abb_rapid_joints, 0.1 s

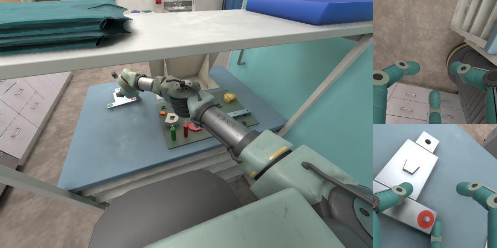R joints 88 -11 -101 32 -126 50 -57, 785 98 41, 71 19 -68, 22 -97 -3, 71, tips 0 -43 147, 37 21 147, -38 25 146. L joints 131 92 -102 111 -150 159 -92, 302 520 156, 0 0 -100, 72 -70 0, 50, tips 0 33 147, 29 -16 147, -29 -16 147. Torso joints 303. Base. Head -18 48. Camera 100 -21 466, 64 -20 -74, -30 -95 0
T_ROB_R: MoveAbsJ [87.7,-11.3,-101.2,32.2,-126.3,50.0,-56.5], vmax, fine, tool0;
T_ROB_R: g_MoveTo 71.2;
T_ROB_R: Set_thumb [0.0,-42.8,146.6];
T_ROB_R: Set_index [37.1,21.2,147.1];
T_ROB_R: Set_middle [-37.8,24.9,146.4];
T_ROB_L: MoveAbsJ [130.9,91.6,-102.3,111.2,-149.7,159.0,-91.7], vmax, fine, tool0;
T_ROB_L: g_MoveTo 49.9;
T_ROB_L: Set_thumb [0.0,32.9,146.6];
T_ROB_L: Set_index [28.6,-16.4,146.7];
T_ROB_L: Set_middle [-28.6,-16.4,146.7];
Set_torso [302.6];
Set_base [0.0,0.0,0.0];
Set_head [-17.5,47.9];

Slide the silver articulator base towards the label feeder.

T_ROB_R: MoveAbsJ [88.0,-11.1,-100.4,31.4,-125.0,49.9,-58.4], vmax, fine, tool0;
T_ROB_R: g_MoveTo 68.7;
T_ROB_R: Set_thumb [0.0,-43.0,146.6];
T_ROB_R: Set_index [37.2,21.4,147.1];
T_ROB_R: Set_middle [-37.3,18.8,146.6];
T_ROB_L: MoveAbsJ [130.9,91.6,-102.4,111.2,-149.7,158.9,-91.6], vmax, fine, tool0;
T_ROB_L: g_MoveTo 49.6;
T_ROB_L: Set_thumb [0.0,32.8,146.6];
T_ROB_L: Set_index [28.5,-16.2,147.0];
T_ROB_L: Set_middle [-28.4,-16.2,147.0];
Set_base [-0.1,0.1,0.0];
